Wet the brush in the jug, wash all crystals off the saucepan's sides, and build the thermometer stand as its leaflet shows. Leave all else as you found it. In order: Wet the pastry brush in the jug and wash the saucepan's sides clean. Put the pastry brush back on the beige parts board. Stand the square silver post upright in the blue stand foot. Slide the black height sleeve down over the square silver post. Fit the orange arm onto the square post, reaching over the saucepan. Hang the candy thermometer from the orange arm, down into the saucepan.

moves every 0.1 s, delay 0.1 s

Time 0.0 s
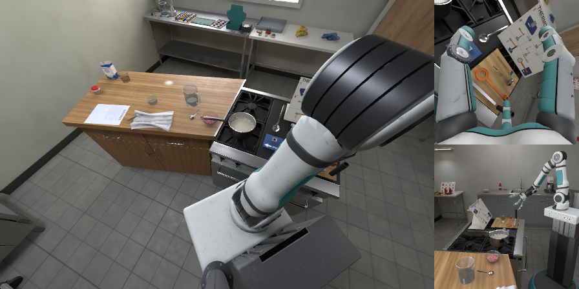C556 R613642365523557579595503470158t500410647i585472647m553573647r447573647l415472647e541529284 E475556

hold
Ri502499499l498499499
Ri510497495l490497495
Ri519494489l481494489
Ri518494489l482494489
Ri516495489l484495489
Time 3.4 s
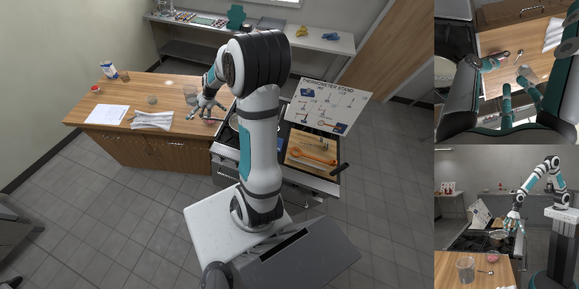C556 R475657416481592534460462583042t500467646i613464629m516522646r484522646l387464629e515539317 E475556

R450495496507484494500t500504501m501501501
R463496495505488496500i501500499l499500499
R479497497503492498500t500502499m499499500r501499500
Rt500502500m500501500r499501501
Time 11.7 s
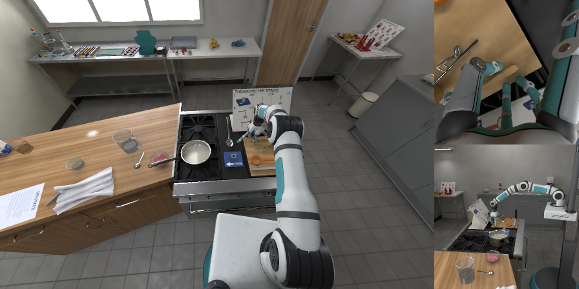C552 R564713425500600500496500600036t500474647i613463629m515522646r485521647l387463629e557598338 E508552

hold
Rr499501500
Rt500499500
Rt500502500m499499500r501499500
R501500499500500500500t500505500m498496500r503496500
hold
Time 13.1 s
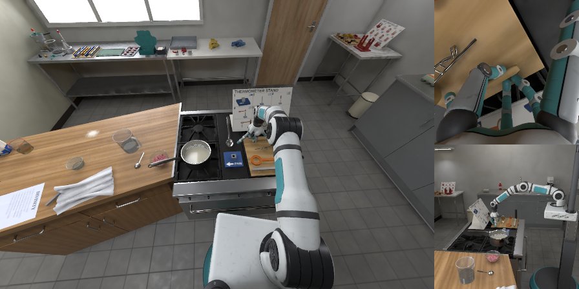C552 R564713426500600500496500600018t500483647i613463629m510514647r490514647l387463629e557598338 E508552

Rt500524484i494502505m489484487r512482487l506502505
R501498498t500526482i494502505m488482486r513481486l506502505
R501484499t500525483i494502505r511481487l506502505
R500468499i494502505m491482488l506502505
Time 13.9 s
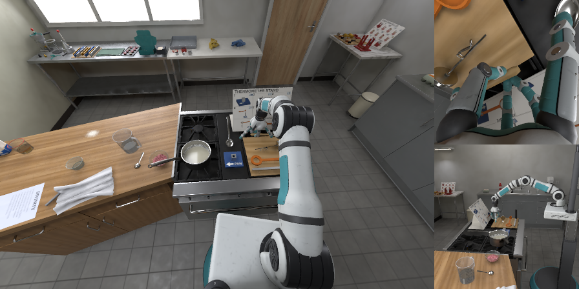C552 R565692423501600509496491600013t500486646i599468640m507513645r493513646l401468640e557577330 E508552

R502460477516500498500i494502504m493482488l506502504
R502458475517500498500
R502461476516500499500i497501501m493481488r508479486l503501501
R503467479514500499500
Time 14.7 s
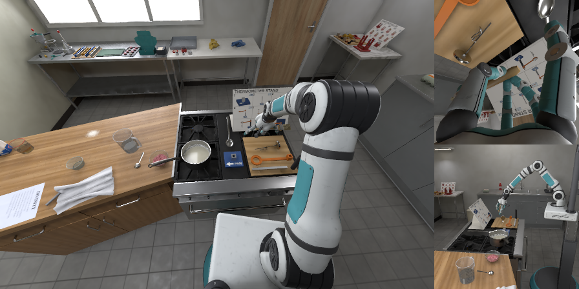C552 R565669411504591542495458591013t500486646i591470644m507513645r493513645l409470644e555548306 E508552

Rl501500500
Rl504501501
Rl509503503
Rm494481489l510503504
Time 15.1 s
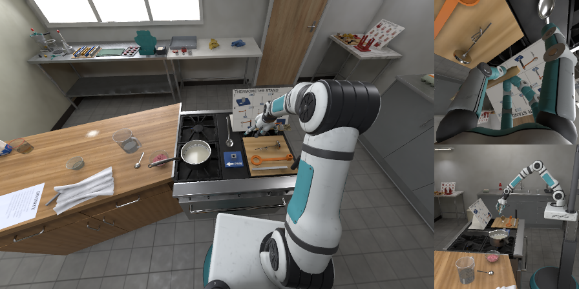C552 R565669411504591542495459591013t500485646i589471645m507513645r493512646l413472645e555547306 E508552

Rl510503503
Rl508503502
hold
Rl505502500
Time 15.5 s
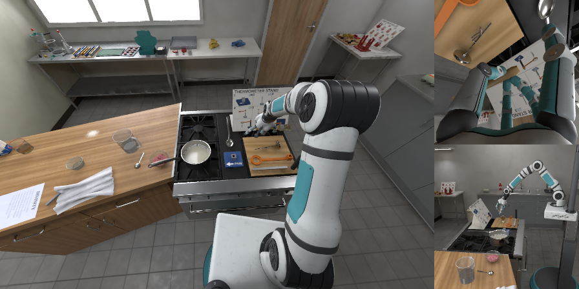C552 R565669411504591541495459591013t500485646i589471645m507512645r493512646l425476649e555548306 E508552

hold
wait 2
B498503500
B496508500
B493514500
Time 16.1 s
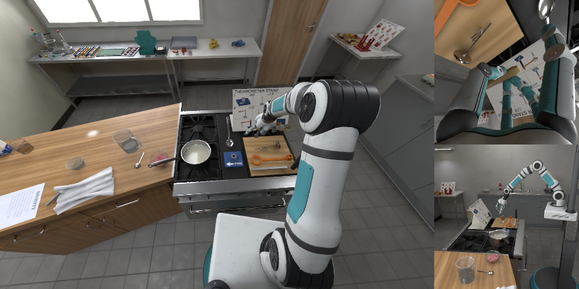C552 R565669411504591541495459591013t500485646i589471645m507512645r493512646l428477648e554548305 E508552

B490519500
R499499499 B487523499
B485527499
B483532500
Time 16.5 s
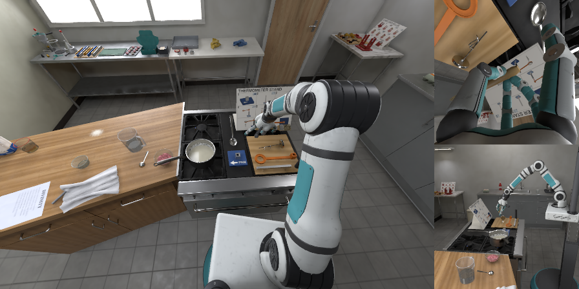C552 R565669411504591541495459591013t500485646i589471645m507512645r493512646l427477648e553547305 E508552

B481536500
B479539499
B477542499
B476545499
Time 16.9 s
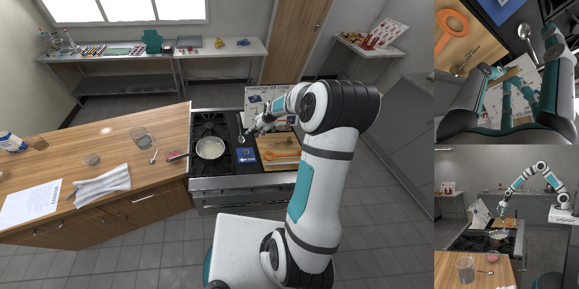C552 R565669411504591541495459591013t500485646i589471645m507512645r493512646l427477648e553548305 E508552

B475547500
B474549500
B473549499
B473550499
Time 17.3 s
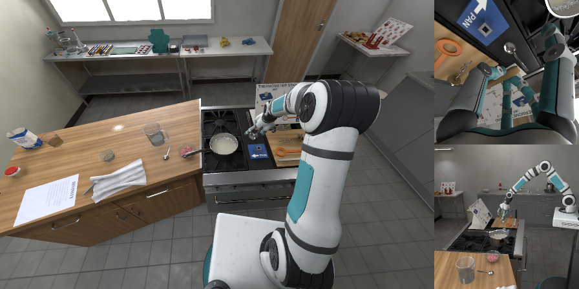C552 R565669411504591541495459591013t500485646i589471645m507512645r493512646l427477648e552548305 E508552

B474550499
B474549499
B474547500
B475545500
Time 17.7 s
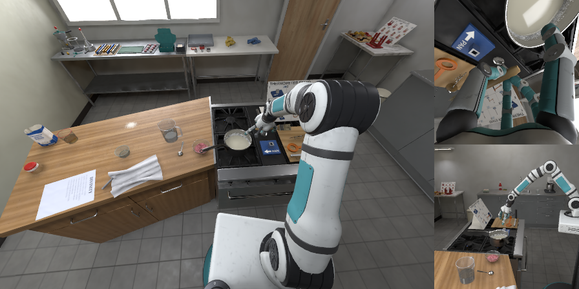C552 R566669411504591541495459591013t500485646i589471645m507512645r493512646l427477648e553548305 E508552

B477543499
B479541499
B480538500
B482534500
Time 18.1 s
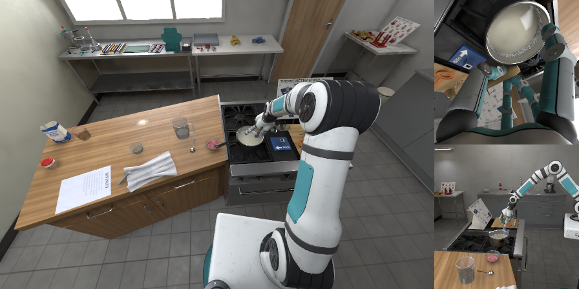C552 R566669411504591541495459591013t500485646i589471645m507512645r493512646l427477648e554548306 E508552

B484529499
B486525499
B489520500
B492516500
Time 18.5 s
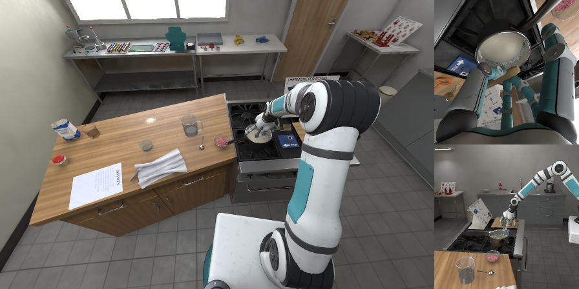C552 R566669411504591541495459591013t500485646i589471645m507512645r493512646l427477648e555548306 E508552

B495511500
B497505500
hold
hold
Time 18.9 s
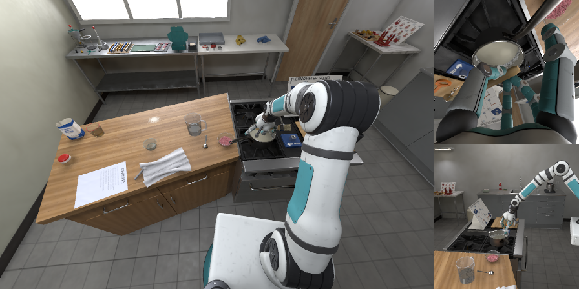C552 R566669411504591541495459591013t500485646i589471645m507512645r493512646l428477648e556548306 E508552

hold
hold
R498498501501501500500
R492495512504505503500
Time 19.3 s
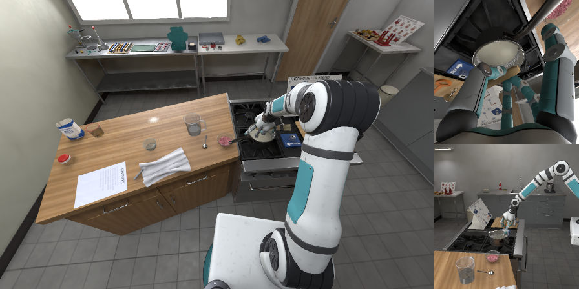C552 R565669411504591542495459591013t500485646i589471645m507512645r493512646l427477648e555548306 E508552

R483491526509509506500
R471485539513514510500
R460481547516517513500
R454478547517516516500
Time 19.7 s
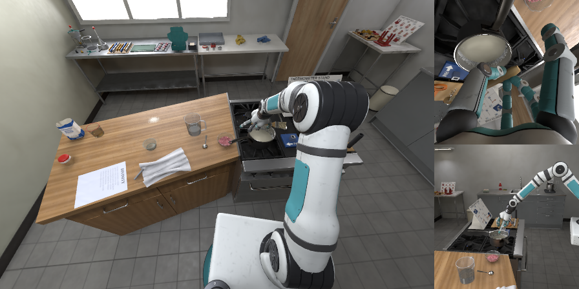C552 R555664425502584554516446583013t500485646i589471645m507512645r493512646l427477648e551551310 E508552

R451477543517514519500
R455478535515512519500
R460480527512509517500
R463481523511508516500
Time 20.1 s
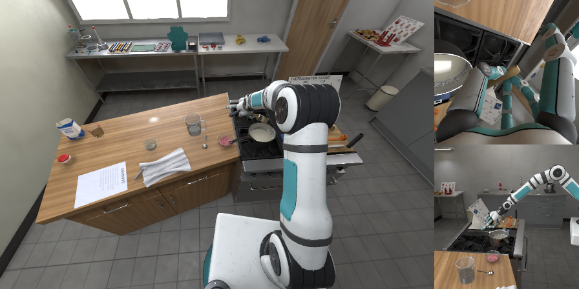C552 R535655444495569572547438563013t500485646i589471645m507512645r492512646l427477648e545555314 E508552

R467484518509506514500
R471486513507504512500
R474487510506502511500
R475487509505502511500
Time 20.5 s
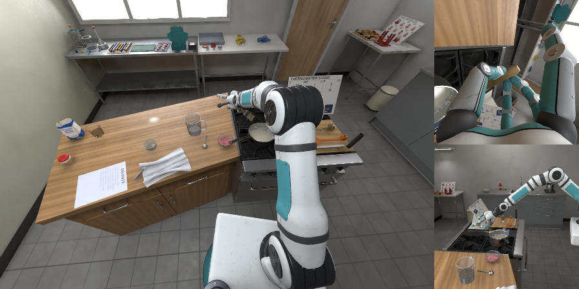C552 R521648452489558580564443551013t500485646i589471645m507512645r492512646l427477648e541557316 E508552

R473487510505502513500
R462482512507502518500
R450477513507503523500
R443473512507502526500
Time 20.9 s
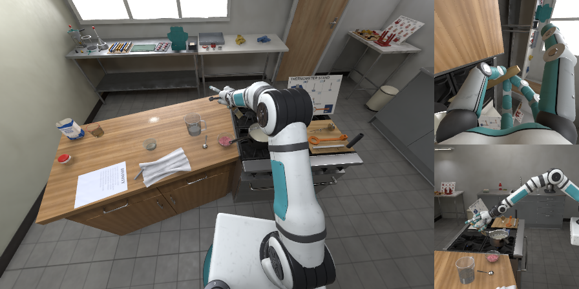C552 R505642458479547586578455544013t500485646i589471645m507512645r492512646l427477648e535561318 E508552

R438472509507501528500
R438476504505499528500
R439481500504498525500
R445493497503498518500
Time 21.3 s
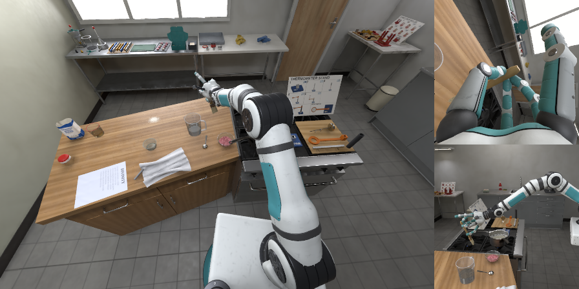C552 R477630462464528589591487540013t500485646i589471645m507512645r493512646l427477648e527566320 E508552

R452506494502498511500
R462513494501499505500
R472514495
R484509496
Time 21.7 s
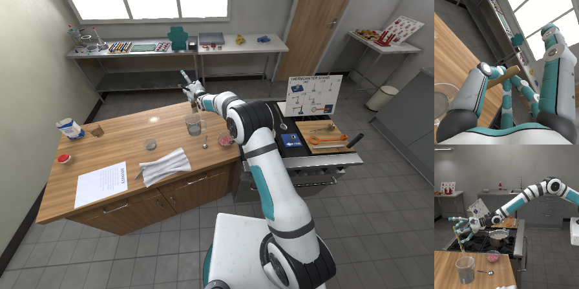C552 R457634461459521589591500542013t500485646i589471645m507512645r493512646l427477648e519574322 E508552

R495503497
hold
hold
hold
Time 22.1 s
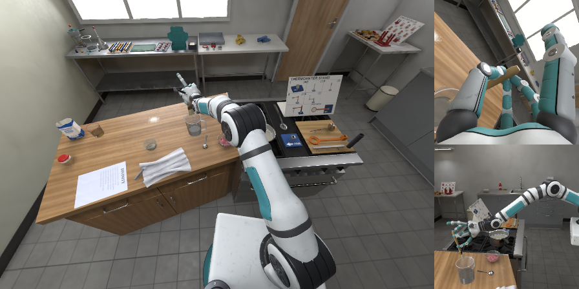C552 R454635460459521589591500542013t500485646i589471645m507512645r493512646l427477648e518575322 E508552

hold
R500513500497500499500
R500527501495500498500
R499533502494500498500
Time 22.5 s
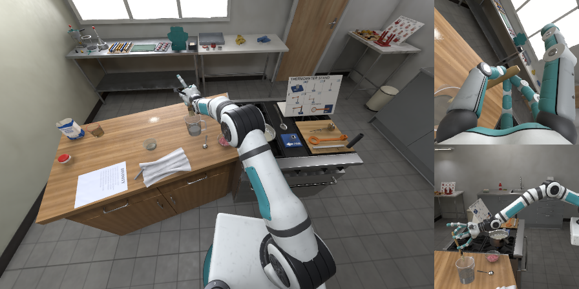C552 R454642461460525588591500542013t500485646i589471645m507512645r493512646l427477648e517578324 E508552

R500533503493500497500
R500534502493499497500
R500534502493499497500
R500535502493500497500
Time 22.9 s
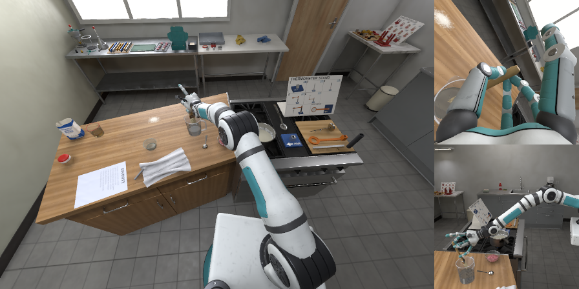C552 R453658462460536584590500543013t500485646i589471645m507512645r493512646l427477648e516587327 E508552

R499534502493500497500
R499531502494500497500
R500526502495500497500
R501515500497500499500
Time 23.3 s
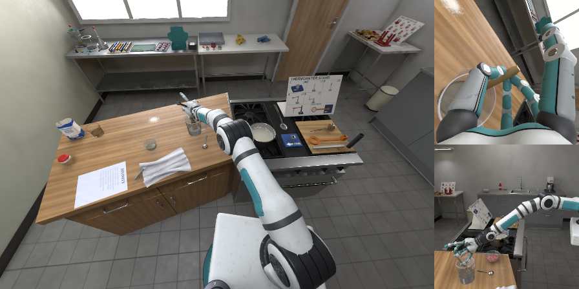C552 R453673464462546580591500542013t500485646i589471645m507512645r493512646l427477648e515598330 E508552

hold
R501497498500500500500
hold
hold
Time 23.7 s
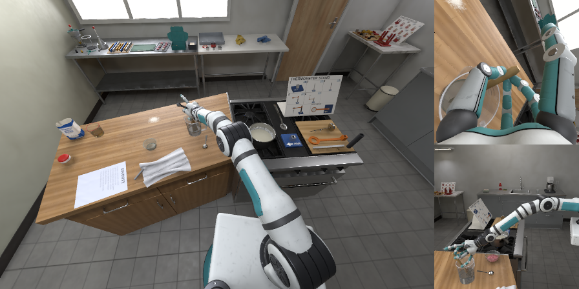C552 R452674464462547580591500542013t500485646i589471645m507512645r493512646l427477648e515599330 E508552

hold
R502484497503500501500
R503467496505500503500
R504456494507500503500
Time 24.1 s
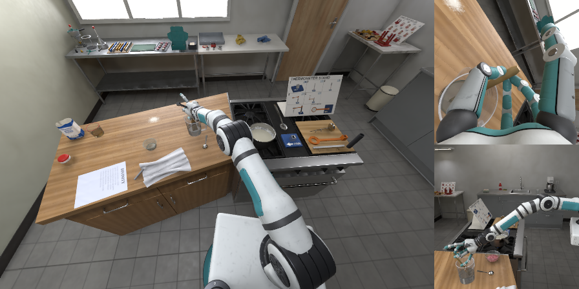C552 R453667463462543582591501542013t500485646i589471645m507512645r493512646l427477648e515593329 E508552

R504453494508500503500
R504451494508500504500
R504452494508501504500
R506451494508501504500
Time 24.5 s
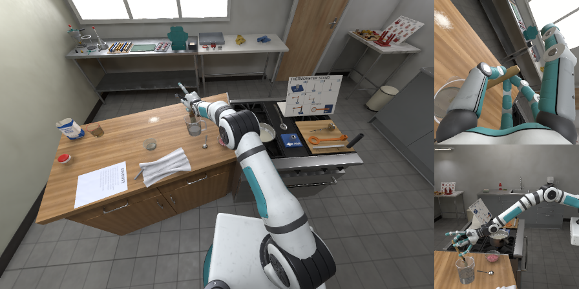C552 R454647461460530586591500542013t500485646i589471645m507512645r493512646l427477648e517580325 E508552

R511453492508501503500
R531465487507504503500
R552479482506508502500
R564490479505510501500
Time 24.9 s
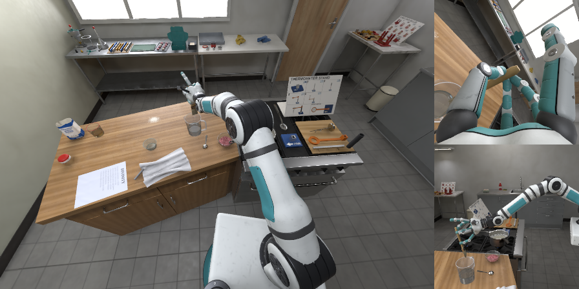C552 R467631456465519592593500536013t500485646i589471645m507512645r493512646l427477648e523566318 E508552

R568497478505510501500
R569501478504510500500
R570501479504511500500
R570500478504511501500
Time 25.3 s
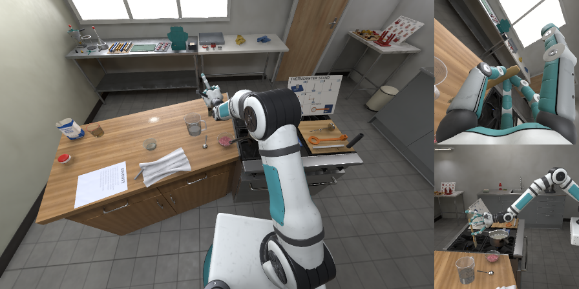C552 R497631447479513597598498521013t500485646i589471645m507512645r493512646l427477648e533556312 E508552

R570500478504511501500
R570501478504511500500
R570501478504511500500
R570500479504511501500
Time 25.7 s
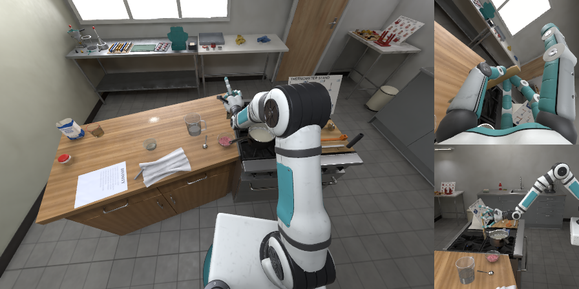C552 R528631438494507600600498506013t500485646i589471645m507512645r493512646l427477648e542550309 E508552

R570500479504511501500
R570501479503511501500
R568502480503510500500
R561507484503508500500
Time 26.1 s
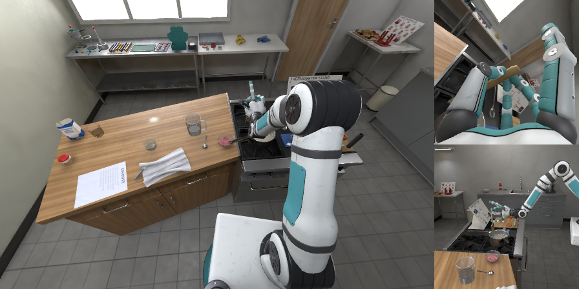C552 R558631429510502600600499490013t500485646i589471645m507512645r493512646l427477648e551548307 E508552

R554513489503506500500
R541516495502504500500
R528516499
R514509500
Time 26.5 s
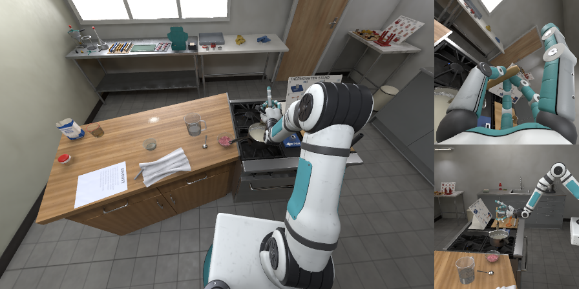C552 R576638427516499599599500484013t500485646i589471645m507512645r493512646l427477648e559552311 E508552

hold
hold
hold
hold
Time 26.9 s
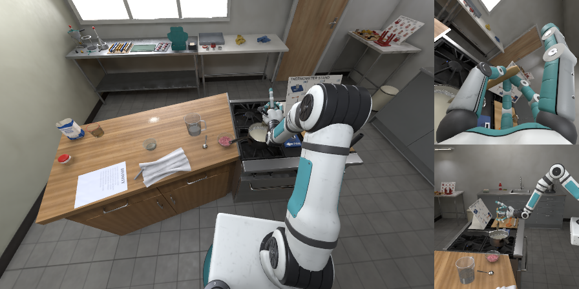C552 R577639427516499599599500484013t500485646i589471645m507512645r493512646l427477648e560553312 E508552

R502506502
R502515505501500500500
R501524508502500501500
R498531509504500502500
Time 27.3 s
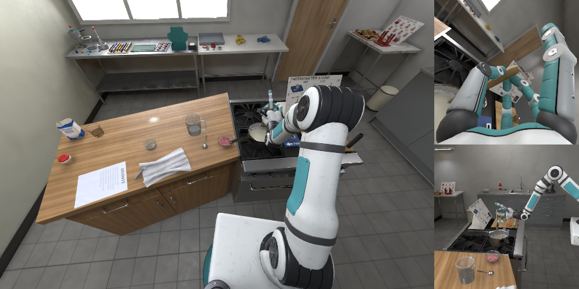C552 R578645430516498599599500484013t500485646i589471645m507512645r493512646l427477648e560558317 E508552

R495534508505500502500
R492534506504499503500
R488529504502499505500
R484524503501500506500
